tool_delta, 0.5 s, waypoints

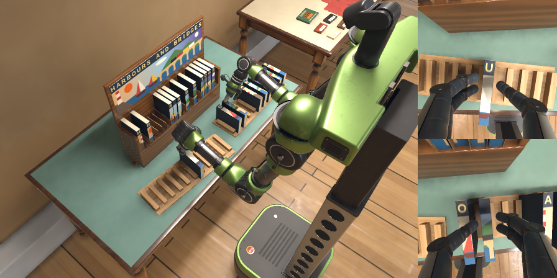R 112 1331 1242, -9 98 17, 64 -8 77, 30, tips 0 -24 145, 12 23 147, -12 23 147. L -101 1330 935, -23 97 12, 71 8 70, 30, tips 0 24 146, 12 -23 147, -12 -23 147. Base. Camera 1480, 0 80 60, 100 0 0

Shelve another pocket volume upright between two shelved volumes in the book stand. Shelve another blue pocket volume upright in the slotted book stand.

R499495532500476499501t500500501i500500500m500500500 L497502532500477502501t500500500i500500500m500499500 B500500500
